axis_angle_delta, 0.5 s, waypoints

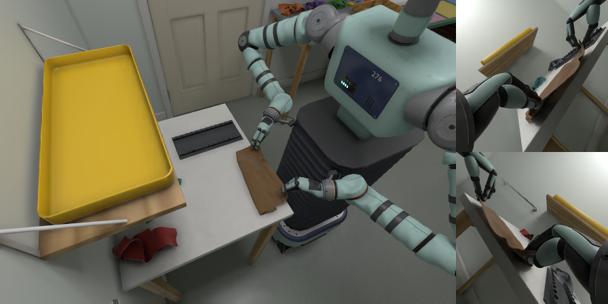R 348 -96 36, 55 32 -77, 67 39 63, 0, tips 13 35 103, 17 45 105, 4 44 104. L 347 104 35, 55 -32 -77, -67 38 -64, 0, tips 11 -34 106, 19 -41 105, 3 -41 107. Base. Camera 676 337 709, -26 -53 -80, -91 40 3

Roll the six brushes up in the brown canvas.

right position: 0.1 0.0 0.5; rotation: 0.59 -0.74 0.34 0.1; thumb: 0.1 0.9 -0.3; index: 0.0 -0.7 -0.3; middle: 0.0 -0.2 -0.1
left position: 0.1 0.0 0.5; rotation: -0.82 -0.56 0.09 0.1; thumb: 0.2 -1.3 -0.3; index: -0.2 0.6 -0.3; middle: 0.1 0.6 -0.3
base: 0.0 0.0 0.0
